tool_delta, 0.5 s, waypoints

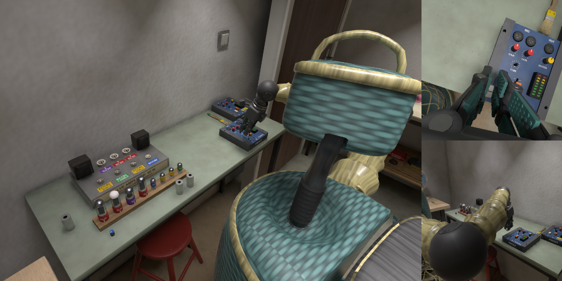R 193 635 978, -25 95 20, 64 1 77, 11. Base. Camera 741, 3 59 81, 100 -5 0

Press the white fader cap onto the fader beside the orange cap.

R492527518497500507489 B500500500
